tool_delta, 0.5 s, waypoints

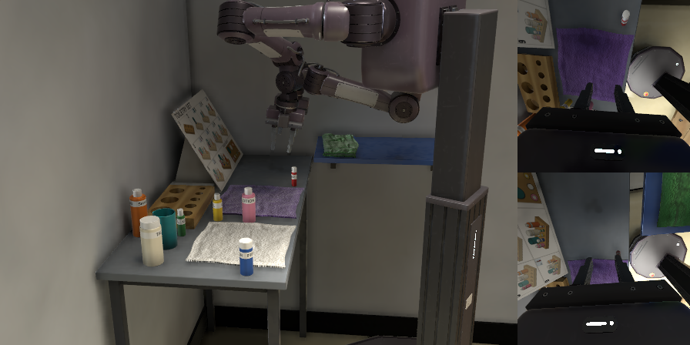R 86 510 1923, -13 99 8, 98 14 -17, 41. L 57 509 1737, -13 99 8, 98 14 -16, 40. Base. Camera 688, -1 32 95, 100 2 0

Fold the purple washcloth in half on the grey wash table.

R499499500 L499499500 B493585516
